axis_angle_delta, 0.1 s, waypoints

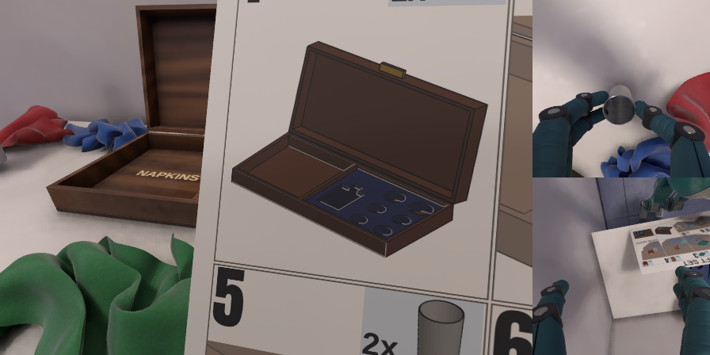R 310 -393 476, 0 0 -100, 0 100 0, 126, tips 0 -75 146, 12 74 147, -12 74 147. L 442 604 64, -1 0 -100, 61 79 0, 29, tips 0 23 145, 12 -23 146, -12 -24 146. Base. Head 17 29. Camera 195 27 205, 84 26 -48, 30 -96 0

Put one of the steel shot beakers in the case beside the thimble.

right position: -0.1 -0.1 0.1; rotation: 0.82 0.28 0.50 0.1
left position: 0.0 0.0 1.6; rotation: -0.59 0.04 -0.80 0.6; gripper: 1.5; thumb: 0.0 -1.0 -0.3; index: 0.0 0.8 -0.2; middle: 0.0 0.7 -0.2
base: 0.0 0.0 0.0
head: -0.1 -0.1
